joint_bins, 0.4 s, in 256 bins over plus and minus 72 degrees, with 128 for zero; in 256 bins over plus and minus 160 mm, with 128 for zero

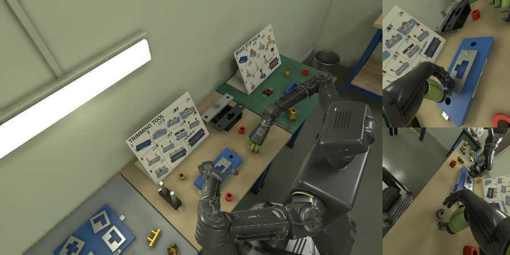R joints 81 66 -99 130 91 -45 -25, 322 -145 41, -1 -1 -100, 13 99 -1, 46, tips 15 16 124, 24 77 126, 6 78 125, -10 40 66, -21 39 60. L joints 121 44 -143 120 59 -22 50, 443 145 60, 1 0 -100, -72 69 0, 14, tips 15 -32 124, 25 -67 126, 7 -55 125, -10 -43 56, -22 -42 50. Torso joints 444. Base. Camera 166 585 1143, 39 -47 -79, -81 -58 -6

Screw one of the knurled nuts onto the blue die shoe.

128 128 128 128 128 128 128 122 128 128 128 128 128 128 128 128 128 128 128 128 128 128 128 124 131 133 119 194 133 40 1 128 128 128 128 128 127 127 127 128 128 128 128 128 128 128 128 128 128 128
